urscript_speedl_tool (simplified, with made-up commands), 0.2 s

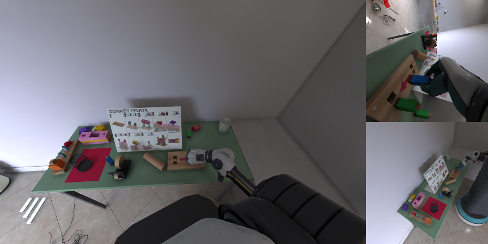R 38 654 347, -27 76 59, -96 -15 -25, 10, tips 15 28 124, 16 60 125, 6 45 62, -10 43 56, -22 42 51. Base. Head -25 46. Camera 769, 0 72 69, 100 0 0

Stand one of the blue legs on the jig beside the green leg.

speedl(in_tool([0.029, -0.144, -0.041, 0.27, -0.22, 0.52]), a=5)
rq_move(255)
set_thumb([0.000, 0.000, 0.000])
set_index([0.000, 0.000, 0.000])
set_middle([0.000, 0.000, 0.000])
set_ring([0.000, 0.000, 0.000])
set_little([0.000, 0.000, 0.000])
set_base([0.000, 0.000, 0.00])
set_head([0.00, 0.00])
